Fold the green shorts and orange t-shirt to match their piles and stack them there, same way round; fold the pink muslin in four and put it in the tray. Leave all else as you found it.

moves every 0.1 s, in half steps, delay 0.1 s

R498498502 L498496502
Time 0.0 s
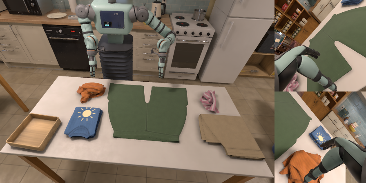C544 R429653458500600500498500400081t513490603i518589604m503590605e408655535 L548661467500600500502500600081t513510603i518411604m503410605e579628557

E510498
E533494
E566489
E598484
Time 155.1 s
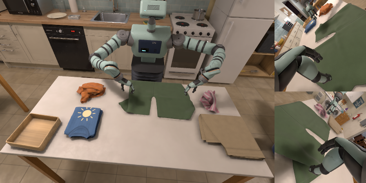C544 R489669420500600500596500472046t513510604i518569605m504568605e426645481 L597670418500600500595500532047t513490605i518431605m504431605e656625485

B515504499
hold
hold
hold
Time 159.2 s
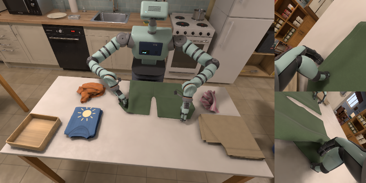C544 R479695420500600500568500427031t513517604i518561605m504561605e417657494 L580695390500600501516499599032t513483604i518438605m504438605e639639462

R502502500t500501500i500498500m500498500 L500498504t502481496i500511498m500506499
R504502500t500505499i500496499 L501498506t503469489i499519494m500510497
R502502500t501516495i500488497m500494498 Lt503469487i499520493m500511496
R502502500t503528489i500481494m500491497 L500498504i499515495m500510497
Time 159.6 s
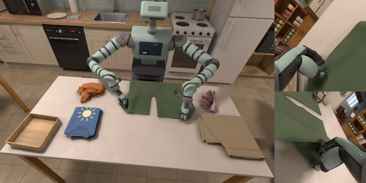C544 R479695419500600500568500427023t513522604i517557605m504558605e417657493 L580695390500600501516499599002t514463600i517451602m504446603e639639463

R502500500t503529487i499480493m500490497 L501496506t502484492m500507498
R502498500i499486494m500492498 Lt503484492i500514495
R502498500t502518491i499486494m500493498 L501496506t503482491i500516494m500505499
R502498500t503518491i500485494 L501498506t503481490i500517493m500506499
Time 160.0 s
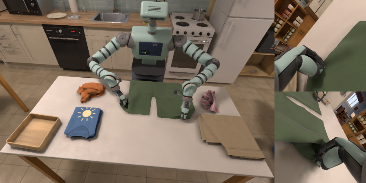C544 R480695419500600500568500427000t514537600i517548603m503551603e418657493 L580695391500600501516499599000t514461600i517451603m503452602e640639463

R502498500t503519491i500484494m501493498 L501498506t503480489i500518492
R504498498t503520490i500483493m501492498 Li502519492m501507498
Rt502521489i498482492m500491497 L500498504t504479489
R502500500t503522488m500491496 L501496506i499519491
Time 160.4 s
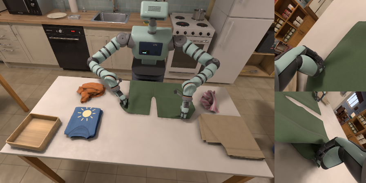C544 R480695418500600500568500427000t513537601i515548604m504549604e418657492 L581695392500600501516500599000t513461600i517451604m504454603e640639463

R502500500t504523488i501481491m500491496 Lt504479488i500520491m500507497
L500498504t504478487i500521490m500508497
R502500502m501490496
hold
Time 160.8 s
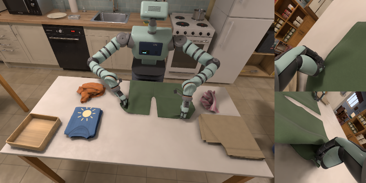C544 R480695418500600500568500427000t515537601i519548604m503549604e419657492 L581695392500600501516499599000t513461601i517451605m503455603e640638464

Rt502524487i497480491 Li499521490
Lt504478487m501508496
Ri497480490m500490495 Lt504478487
Rt503525486i498479490m500489495 Li498521489
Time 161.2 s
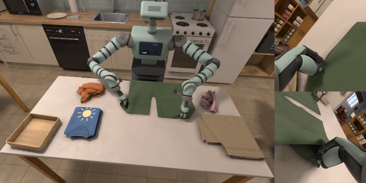C544 R480695418500600500568500427000t514536602i518548605m504549604e419657492 L581695392500600500516500599000t513460601i518452605m504454604e640638464

hold
hold
Rt503526485i498479489m499489495
hold
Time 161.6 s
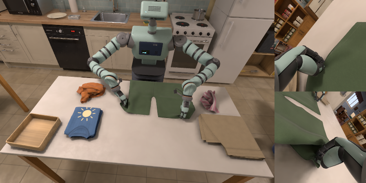C544 R480695418500600500568500427000t514536602i518547605m504548605e419657491 L581695392500600501516500599000t513460601i519452605m505454604e640638464

hold
hold
R498494500500496500500i498478489 L500494500
R496486496500492500500 L498490500
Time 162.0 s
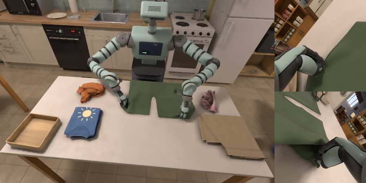C544 R480694418500600500569500428000t514536602i518547605m503548605e419657491 L581695392500600501516499599000t513459600i519453605m505453604e640638464

R491476493500486500500t503527485 L498486498i498520490
R489470493500482500500m501489495 L498482498
R487468489500478500500 L500482500e495488494
R484472485500474500500i499477488 L498486500m499510495
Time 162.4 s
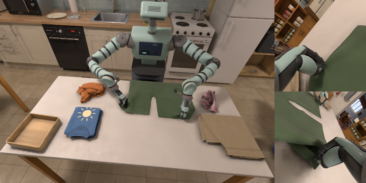C544 R478689415500600500578500437000t514536602i517548605m503547605e419653489 L580692392500600501516499599000t512459600i518453605m505453604e640636463

R482476484500474500500t504528484 L498490498
R482480482500474500500 L498494496
R482482478500472500500m502489494 L498494496t506478487
R482484476500472500500 L500494496
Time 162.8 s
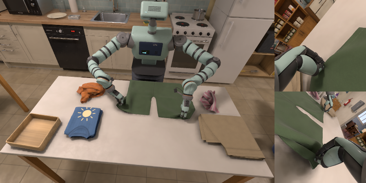C544 R474685411500600500589500455000t514536603i518548606m503547605e422651485 L580691391500600501516499599000t511459600i517454605m502453604e640636462

R479486474500474502500 L500496496
R481488474498474502500 L500496498m502510495
R481490474498474500500 L500496498
R483492476500478500500 L500496498
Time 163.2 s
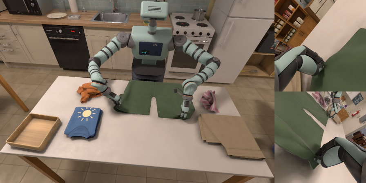C544 R470683405500600500597500474000t515536603i518548606m505546605e427649478 L580691390500600501516499599000t511459601i517454605m503453604e639636462

R486494479500482502500 L500496498
R491496487500488502500
R495496494498494500500
R498496500498498500500
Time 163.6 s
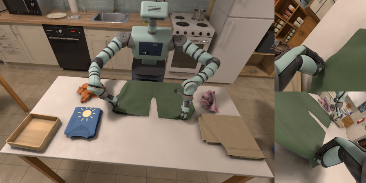C544 R467683401500600500599500484000t515536603i518548606m505546605e432646473 L580691389500600501516499599000t511459601i517454605m504453604e639636462

hold
L498498500
hold
hold
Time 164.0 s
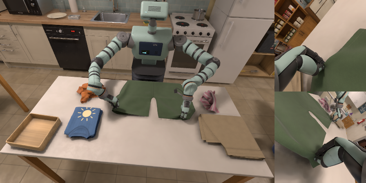C544 R467683401500600500599500484000t515536603i518548606m505546605e432646473 L579691389500600501516499599000t511459601i517454605m504453604e638636462

L500496502
hold
hold
R502498504 L500496502
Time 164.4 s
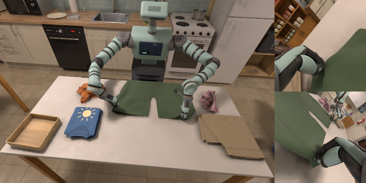C544 R467683401500600500599500484000t515536603i518548606m505546605e432646473 L579691389500600501516499599000t511459601i517454605m504453604e639636462

hold
R500496502
L500496502
hold
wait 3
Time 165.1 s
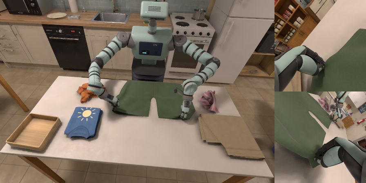C544 R467683401500600500599500484000t515536603i518548606m505546605e432647473 L579691389500600501516499599000t511459601i517454605m504453604e639636462

hold
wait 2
R498500498498500500500 L500498498498500500500
R495502492494502501500 L497498492496500500500
R493504487490504501500 L497498486494500501500
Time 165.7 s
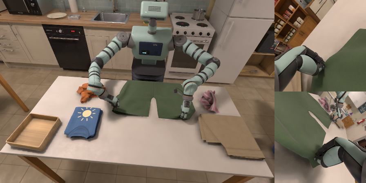C544 R467683400500600499599500484000t515536603i518548606m505546605e432647473 L579691388500600500516500599000t511459601i517454605m504453604e638636461

R492506483486506499500 L494498480492500501500
R492508481484506500500 L494498477492500501500
R490510477482506500500 L493500475492500501500
R490510477482508500500 L493500475490500501500
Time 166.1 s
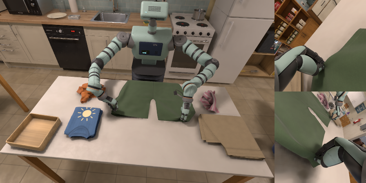C544 R465686395500599489598498480000t515536603i518548606m505546605e432649474 L578691383499600495516505599000t511459601i517454605m504453604e636638460

R490510477482508502500 L493500475490500501500
R490510477482506502500 L493500475490500501500
R490510477482506500500 L494500477490500501500
R489510475482508500500 L494500477490500501500
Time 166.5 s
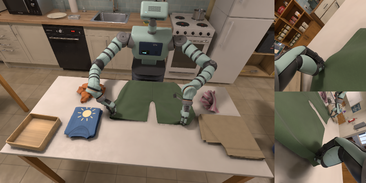C544 R463689389499597476597495475000t515536603i518548606m505546605e433653475 L577692377498599488516512598000t511459601i517454605m504453604e633641458

R489510475482508500500 L493498475490500501500
R490510479484506500500 L494498477492500503500
R492508483486506501500 L494498480492500503500
R495506486488506501500 L496498484492500501500
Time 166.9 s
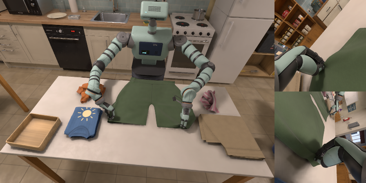C544 R461691383498593464595491471000t515536603i518548606m505546605e434655476 L575692371497598482516518597000t511459601i517454605m504453604e629643457

R497502490490504501500 L497498490
R498500496
hold
hold
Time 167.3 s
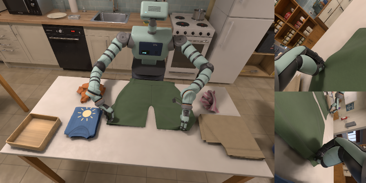C544 R460692381496591459595491469000t515536603i518548606m505546605e434656476 L575693369497598480516521597000t511459601i517454605m504453604e628643456

hold
Rt502524487i498479490m499492495 Lt505482490i499517492m500508496
Rt500507496i499493496m498502498 L500496500t503498498i500504497m500498499
Rt498486501i500510499m498513500 Lt502518503i500488500m500487500
Rt498479502i499516500m499516501 L500496502t502526504i500483501m500486501
Rt498476502i500518500m499515501 Lt502528504i499482501m500485501
